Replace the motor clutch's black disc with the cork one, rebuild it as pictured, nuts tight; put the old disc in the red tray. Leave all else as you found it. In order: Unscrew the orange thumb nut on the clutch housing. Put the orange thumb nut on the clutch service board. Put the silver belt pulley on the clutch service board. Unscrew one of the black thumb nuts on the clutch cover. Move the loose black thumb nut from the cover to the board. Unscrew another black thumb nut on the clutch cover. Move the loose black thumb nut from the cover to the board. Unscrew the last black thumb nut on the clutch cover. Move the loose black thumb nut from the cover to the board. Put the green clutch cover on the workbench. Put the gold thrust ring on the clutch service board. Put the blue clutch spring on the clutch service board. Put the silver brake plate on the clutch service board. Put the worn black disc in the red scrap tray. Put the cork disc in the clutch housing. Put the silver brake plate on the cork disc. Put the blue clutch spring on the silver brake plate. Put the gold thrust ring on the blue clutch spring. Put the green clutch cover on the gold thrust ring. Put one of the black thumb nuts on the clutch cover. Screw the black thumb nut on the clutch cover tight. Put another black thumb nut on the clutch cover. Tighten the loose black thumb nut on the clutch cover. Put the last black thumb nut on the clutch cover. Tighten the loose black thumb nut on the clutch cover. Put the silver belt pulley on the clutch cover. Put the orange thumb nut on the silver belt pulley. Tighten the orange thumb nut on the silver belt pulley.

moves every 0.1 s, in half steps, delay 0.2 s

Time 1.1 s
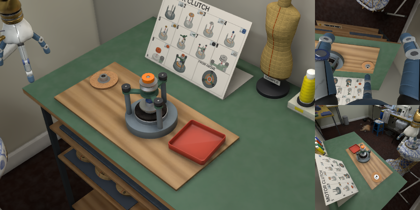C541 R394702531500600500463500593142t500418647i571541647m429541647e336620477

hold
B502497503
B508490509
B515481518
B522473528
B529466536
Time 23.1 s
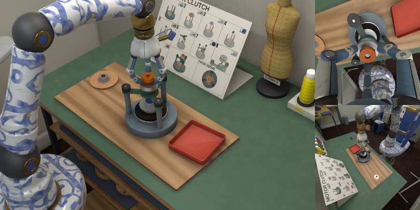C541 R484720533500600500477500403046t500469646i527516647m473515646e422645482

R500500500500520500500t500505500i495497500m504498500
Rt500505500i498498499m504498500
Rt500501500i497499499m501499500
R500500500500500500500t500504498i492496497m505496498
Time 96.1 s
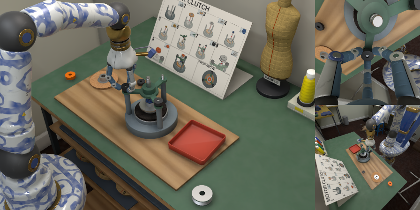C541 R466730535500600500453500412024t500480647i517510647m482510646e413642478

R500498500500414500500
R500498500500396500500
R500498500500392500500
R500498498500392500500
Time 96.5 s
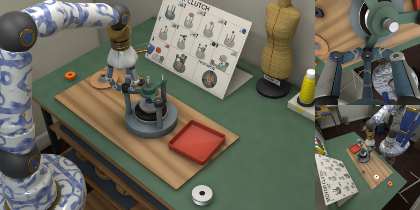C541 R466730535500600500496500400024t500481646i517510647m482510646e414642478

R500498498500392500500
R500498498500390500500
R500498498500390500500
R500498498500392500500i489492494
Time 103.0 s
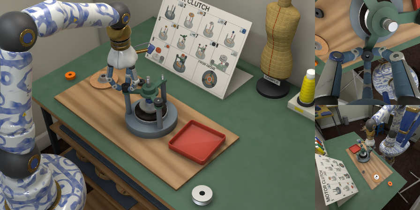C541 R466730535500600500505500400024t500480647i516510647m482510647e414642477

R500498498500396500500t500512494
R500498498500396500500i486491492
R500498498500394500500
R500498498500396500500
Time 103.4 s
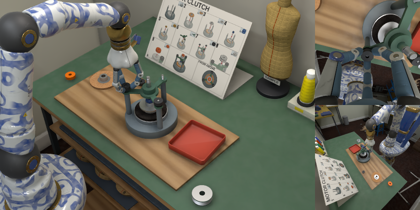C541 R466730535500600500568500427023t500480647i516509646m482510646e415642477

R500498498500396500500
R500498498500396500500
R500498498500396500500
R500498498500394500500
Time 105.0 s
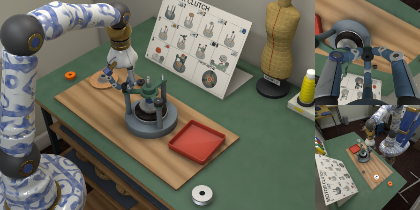C541 R466730535500600500420500560023t500481646i517509646m483510646e419642474

R500498500500396500500
R500498500500396500500
R500498500500402500500
R500496500500440500500
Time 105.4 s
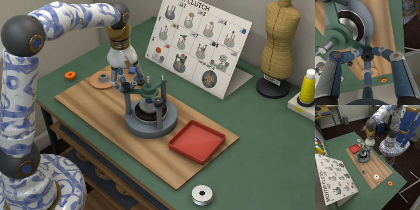C541 R466730535500600500400500494023t500481646i517509646m483510646e419642473

R500496500500480500500
R500496500
hold
Rt500512495i485491492m514490493
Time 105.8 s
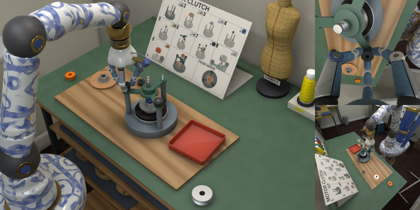C541 R466729535500600500409500458023t500481646i517509646m483510646e420642472

hold
R500496500
R498482500500506500500
R492468501500516500500
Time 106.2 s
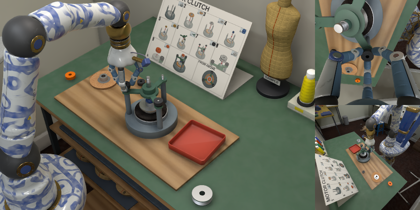C541 R466729535500600500409500458023t500480646i517509646m482510646e420642472

R465466507500540500500
R436472514500566500500
R418484516500584502500
R412498518500594502500
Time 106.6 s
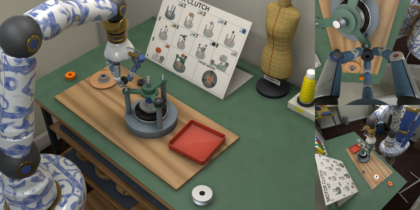C541 R461723536500600500402500479023t500480646i517509646m482510646e414641471

R416516518500602500500
R422534517500606502500
R439554512500608502500
R455572510500610502500
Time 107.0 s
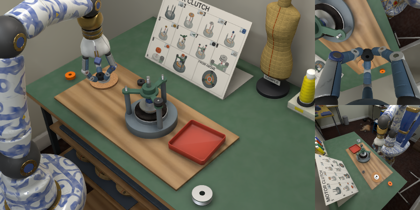C541 R440725540500600500419500559023t500480646i517509646m482510646e408640469

R469582507500606500500
R478588504500602500500
R486588503502592500500
R494584501502580500500
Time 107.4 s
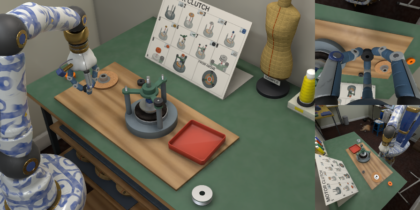C541 R432741542501600499478501597023t500480646i517509646m482510646e411641475

R498572500502558500500
R498558498502534500500
R498538498500516500500
R500522500
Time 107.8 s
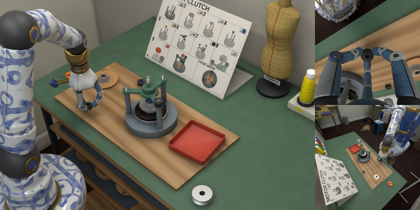C541 R431760542500600500532500595023t500480646i517509646m482510646e415644483

hold
hold
hold
R500500500
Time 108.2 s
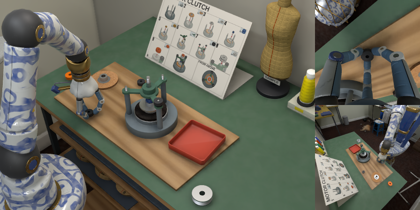C541 R431763542500600500534500594023t500480646i517509646m482510646e416645485

Rt500509496i489493494m511493494
Rt500503499i496498498m504498498
R500498500500498500500t500499500i501500500m499500500
Rt500499500i501501500m499501500
Rt500498500i501501500m499501500
Rt500498500i502501500m498501500
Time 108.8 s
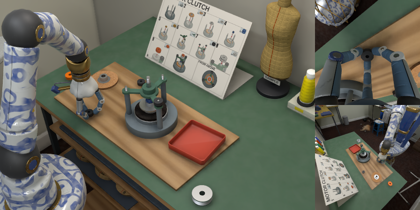C541 R431763542500600500533500594026t500479647i518510647m481511647e416645485

Rt500495500i505503500m496502500
hold
R500498498
R500486498m499501500
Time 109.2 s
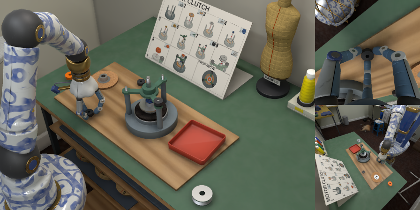C541 R431763542500600500533500595033t500475647i521512647m478512647e416645485

R500468500500502500500
R502442500500520500500
R504422498500542500500
R508410497500560500500
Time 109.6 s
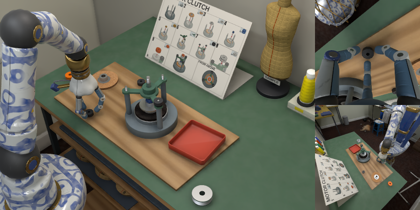C541 R431755542500600500539500592038t500473647i523513647m477513647e413643480

R513404495500572502500
R523402492500582502500
R533404487500588500500
R546414480498594500500
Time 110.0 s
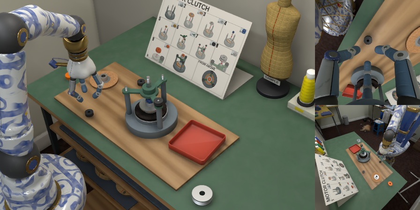C541 R433737541500600500575500566038t500473647i523513647m477513647e407640471

R559424475498598502500
R573438471498600500500
R582454466498602500500
R590472462500604500500
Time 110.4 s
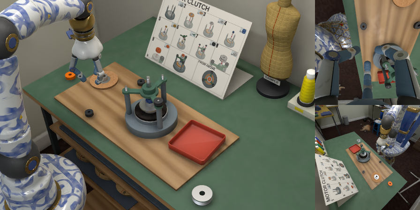C541 R444719537499600500600501500038t500473647i523513647m477513647e406639466

R594486463500602500500
R594494461498600500500
R594500461498600498500
R594502461498596498500
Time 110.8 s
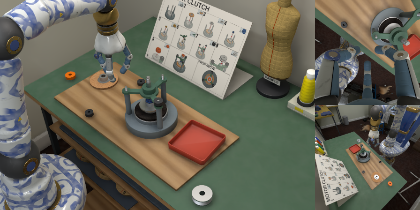C541 R466713527499600500563501422038t500473647i523513647m477513647e412640468

R592504460498592500500
R580522465500586498500
R565540472500580498500
R538544483500572498500
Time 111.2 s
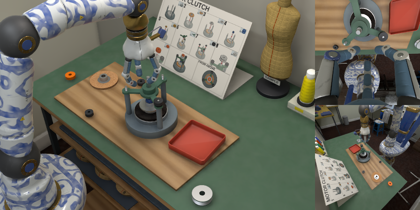C541 R484714519499600500504500400038t500473647i523513647m477513647e420642473

R517536494498562498500
R502520498500538498500
hold
R500500500500500500500
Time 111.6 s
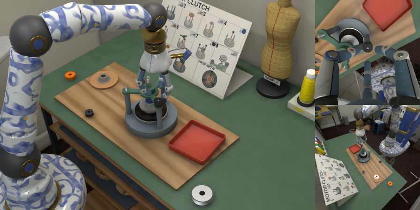C541 R491722516500600500455500411038t500473647i523513647m477513647e423644475

hold
R498500500500502500500
R498508500500516500500
R498516500500534500500
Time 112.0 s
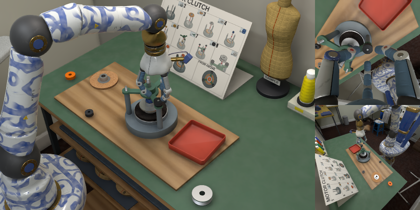C541 R491723516500600500453500412038t500473647i523513647m477513647e423644475

R500524500500538500500
R500528500500532500500
R500526500500520500500
R500518500t500503500i498499500m502499500
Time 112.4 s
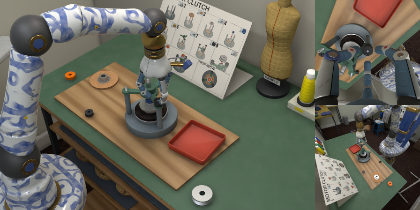C541 R491727516500600500434500425038t500473647i523513647m477513647e423644477

R498508500t500505500i495497500m504497500
Rt500505500m504497500
R500500500t500505500i495497500m505497500
Rt500505500i495497500m505498500
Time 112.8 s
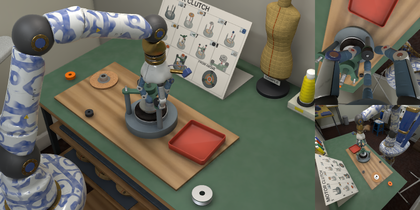C541 R491730516500600500430500429032t500477647i521512647m479512647e423644477

Rt500501500i499500500m505498500
Rt500503498i496498498m504498498
Rt500508496i489494495m510494495
Rt500511495i487492493m512493493
Rt500510496
hold
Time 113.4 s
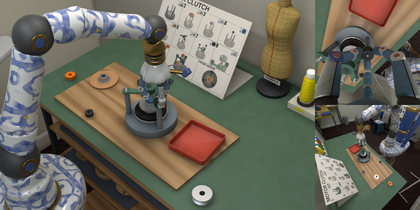C541 R491731516500600500430500429024t500480646i517510647m483509646e424644477

hold
R500498500500454500500
R500498500500408500500
R500498500500392500500t500510496i488492494m512494494
R500498500500392500500t500511495i486491493m514493493
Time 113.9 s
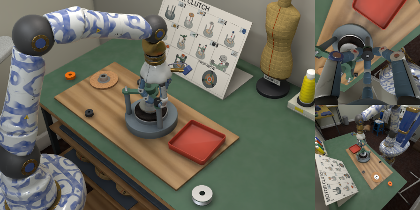C541 R491731516500600500458500409024t500480646i517510646m483509646e424644476

R500498500500392500500t500512495i485490492m515492492
R500498500500392500500t500513494i484490491m516491491
R500498500500392500500
R500498500502392500500
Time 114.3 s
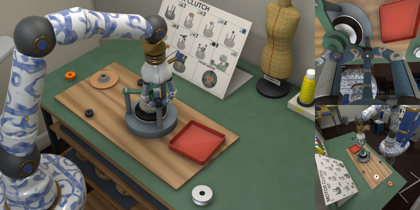C541 R491731516500600500539500408024t500480646i517510646m483510646e425644475

R500498500502392500500
R500498500500392500500
R500498500500392500500
R500498500500392500500
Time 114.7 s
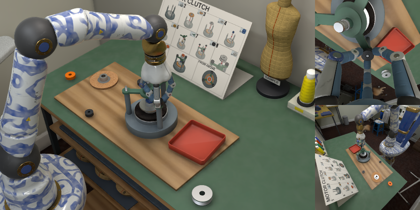C541 R491731516500600500594500466023t500481646i517510646m483510646e426644473

R500498500500392500500
R500498500500392500500e507500487
R500498500500392500500
R500498500500392500500
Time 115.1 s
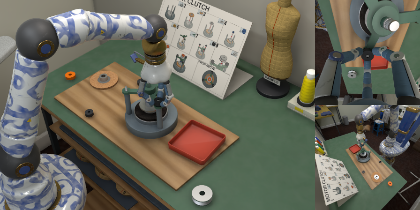C541 R491730516500600500588500547023t500481646i517510646m483509646e427644471

R500498500500392500500
R500498500502392500500
R500498500502392500500
R500498500500390500500
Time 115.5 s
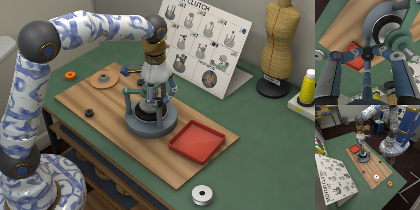C541 R491730516500600500515500599023t500480646i517510646m483509646e429644469

R500498500500390500500
R500498500500392500500
R500498500500392498500
R500498500500392498500
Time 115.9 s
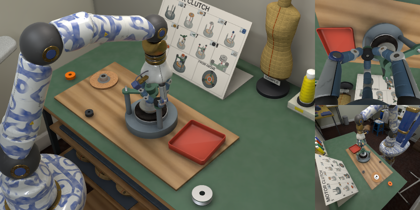C541 R491730516499600500445500584023t500480646i517510646m483510646e430645468

R498498500500392500500
R500498500500392500500t500510496i488492494m512493494
R500498500500394500500t500503499i496497498m504498498
R500498500500402500500t500499500i501500500m499500500
